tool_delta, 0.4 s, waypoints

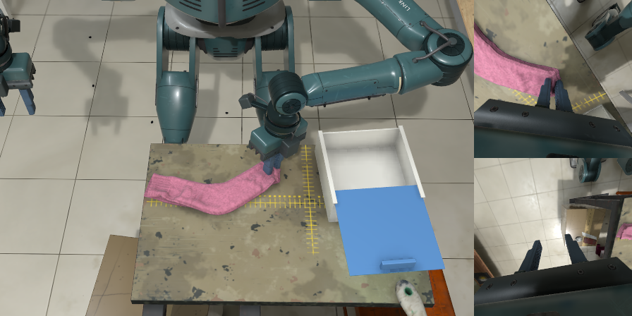R -425 833 730, -1 100 -1, 100 1 7, 46. L 70 979 696, -9 99 -7, 79 11 61, 11. Base. Camera 994, 0 81 59, 100 0 0

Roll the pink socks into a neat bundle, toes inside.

R500500500 L500498502500500500497 B500500500
